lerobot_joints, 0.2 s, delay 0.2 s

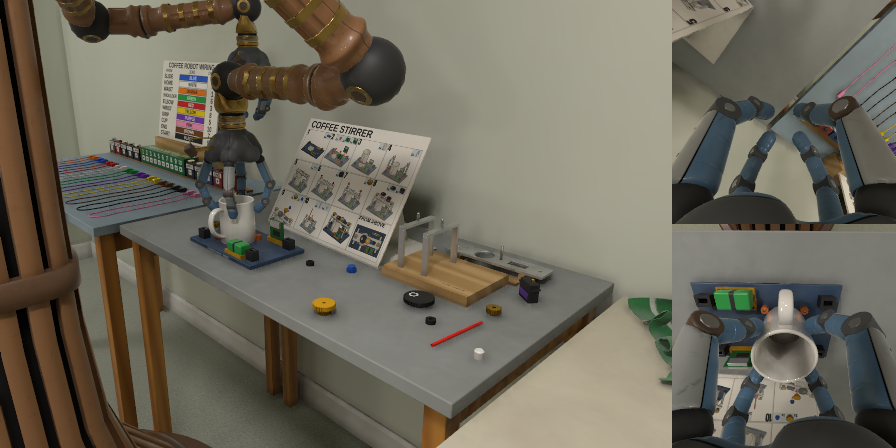R joints 29 52 -113 116 46 -89 49, 401 40 96, 1 0 -100, 70 72 0, 77, tips 0 -48 178, 49 0 178, 0 49 179, -48 0 178. L joints 60 65 -89 108 66 -98 42, 637 307 267, 0 0 -100, -100 6 0, 42, tips 0 31 179, 31 0 179, 0 -31 179, -31 0 179. Torso joints 522. Base. Camera -281 -1000 452, 66 68 -31, 72 -69 1
{"right_j1.pos": 29.1, "right_j2.pos": 52.2, "right_j3.pos": -112.8, "right_j4.pos": 115.7, "right_j5.pos": 46.2, "right_j6.pos": -89.4, "right_j7.pos": 49.1, "right_grip.pos": 40, "right_thumb_x.pos": 0.0, "right_thumb_y.pos": -48.1, "right_thumb_z.pos": 178.0, "right_index_x.pos": 49.1, "right_index_y.pos": -0.4, "right_index_z.pos": 178.4, "right_middle_x.pos": -0.1, "right_middle_y.pos": 48.7, "right_middle_z.pos": 178.7, "right_ring_x.pos": -48.1, "right_ring_y.pos": 0.1, "right_ring_z.pos": 178.2, "left_j1.pos": 60.3, "left_j2.pos": 65.0, "left_j3.pos": -89.3, "left_j4.pos": 107.7, "left_j5.pos": 66.1, "left_j6.pos": -97.8, "left_j7.pos": 42.4, "left_grip.pos": 21, "left_thumb_x.pos": 0.0, "left_thumb_y.pos": 30.7, "left_thumb_z.pos": 178.7, "left_index_x.pos": 30.7, "left_index_y.pos": 0.0, "left_index_z.pos": 178.6, "left_middle_x.pos": 0.0, "left_middle_y.pos": -30.6, "left_middle_z.pos": 178.5, "left_ring_x.pos": -30.7, "left_ring_y.pos": 0.0, "left_ring_z.pos": 178.6, "t1.pos": 522.5, "forward.pos": 0.0, "left.pos": 0.0, "turn_left.pos": 0.0}

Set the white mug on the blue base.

{"right_j1.pos": 29.1, "right_j2.pos": 52.6, "right_j3.pos": -111.8, "right_j4.pos": 117.1, "right_j5.pos": 47.1, "right_j6.pos": -90.8, "right_j7.pos": 49.5, "right_grip.pos": 46, "right_thumb_x.pos": 0.0, "right_thumb_y.pos": -55.0, "right_thumb_z.pos": 178.1, "right_index_x.pos": 56.4, "right_index_y.pos": -0.3, "right_index_z.pos": 178.5, "right_middle_x.pos": -0.1, "right_middle_y.pos": 56.7, "right_middle_z.pos": 178.8, "right_ring_x.pos": -55.4, "right_ring_y.pos": 0.1, "right_ring_z.pos": 178.3, "left_j1.pos": 60.3, "left_j2.pos": 65.0, "left_j3.pos": -89.3, "left_j4.pos": 107.7, "left_j5.pos": 66.1, "left_j6.pos": -97.8, "left_j7.pos": 42.4, "left_grip.pos": 22, "left_thumb_x.pos": 0.0, "left_thumb_y.pos": 31.3, "left_thumb_z.pos": 179.1, "left_index_x.pos": 31.2, "left_index_y.pos": 0.0, "left_index_z.pos": 178.5, "left_middle_x.pos": 0.0, "left_middle_y.pos": -31.2, "left_middle_z.pos": 178.5, "left_ring_x.pos": -31.2, "left_ring_y.pos": 0.0, "left_ring_z.pos": 178.5, "t1.pos": 522.5, "forward.pos": 0.2, "left.pos": 0.0, "turn_left.pos": 0.0}
